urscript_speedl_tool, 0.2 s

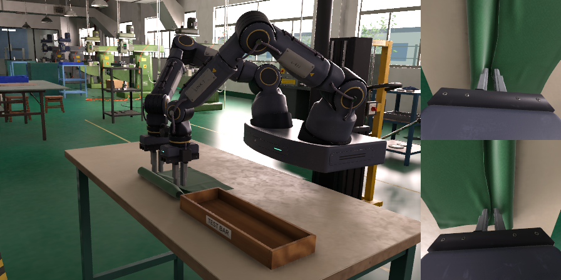R -173 382 1237, 0 100 0, -83 0 -55, 13. L -86 383 1102, 0 100 0, 83 0 56, 13. Base. Camera 410, 0 22 98, 100 -2 0

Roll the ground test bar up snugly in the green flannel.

speedl(in_tool([0.000, 0.006, -0.056, 0.00, 0.00, 0.00]), a=5) # right
rq_move(225) # right
speedl(in_tool([0.002, -0.006, -0.059, 0.00, 0.00, 0.00]), a=5) # left
rq_move(225) # left
set_base([0.000, 0.000, 0.00])
